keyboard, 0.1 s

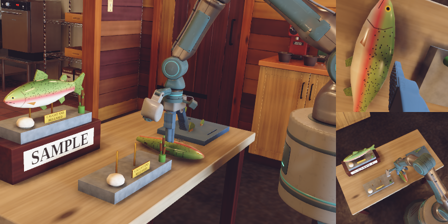R 44 473 1337, 1 100 -1, -52 0 -86, 88. Base. Camera 547, 2 27 96, 100 -8 0

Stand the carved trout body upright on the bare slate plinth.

-
